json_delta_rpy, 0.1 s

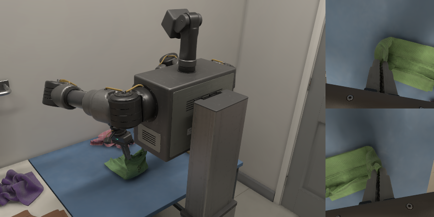R 338 -61 927, -24 16 -96, -97 -3 24, 3. L 336 44 926, -25 -16 -96, 97 -1 -25, 3. Base. Camera -666 824 1755, 65 -64 -41, -69 -72 4

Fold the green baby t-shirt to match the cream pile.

{"right": {"position": {"x": 12.0, "y": -0.1, "z": -2.8}, "rotation": {"roll": 0.1, "pitch": 2.1, "yaw": 0.4}, "grip": 0.02}, "left": {"position": {"x": 11.4, "y": 0.4, "z": -2.4}, "rotation": {"roll": -0.1, "pitch": 1.8, "yaw": -0.1}}}
